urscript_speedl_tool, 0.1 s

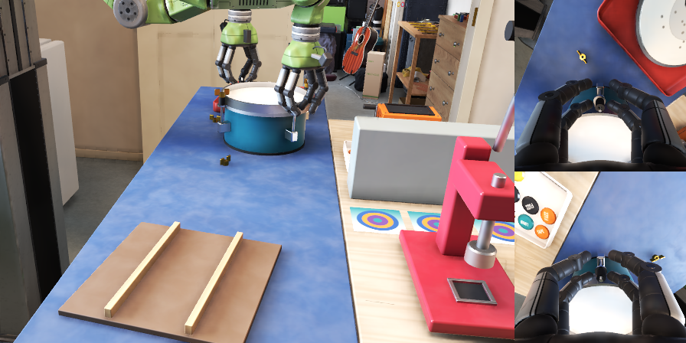R 110 332 1133, 0 100 0, -86 0 -51, 24, tips 18 -20 146, 18 20 147, -18 18 146, -18 -19 146. L -37 332 1376, 0 100 0, 86 0 52, 23, tips 18 20 146, 18 -20 146, -18 -19 147, -18 19 146. Base. Camera 459, 2 40 92, 100 -4 0

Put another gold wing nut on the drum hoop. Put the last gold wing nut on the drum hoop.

speedl(in_tool([0.000, 0.000, -0.050, 0.00, 0.00, 0.00]), a=5) # right
rq_move(205) # right
set_thumb([0.000, 0.000, 0.000]) # right
set_index([0.000, 0.000, 0.000]) # right
set_middle([0.000, 0.000, 0.000]) # right
set_ring([0.000, 0.000, 0.000]) # right
speedl(in_tool([-0.009, 0.001, -0.027, 0.00, 0.00, 0.00]), a=5) # left
rq_move(206) # left
set_thumb([0.000, 0.000, 0.000]) # left
set_index([0.000, 0.000, 0.000]) # left
set_middle([0.000, 0.000, 0.000]) # left
set_ring([0.000, 0.000, 0.000]) # left
set_base([0.000, 0.000, 0.00])
